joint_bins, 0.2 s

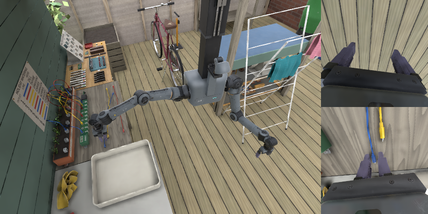R joints -29 123 -42 36 -37 76 70, 264 -883 853, 9 -4 -100, -12 99 -5, 21. L joints 14 4 20 84 -8 -99 -12, 495 392 442, 0 0 -100, 0 100 0, 94. Torso joints 103. Base. Camera 1092 -520 1976, -67 7 -74, 20 98 -9

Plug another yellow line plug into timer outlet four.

167 134 108 146 110 126 106 58 128 128 128 128 128 128 128 255 128 128 128 128
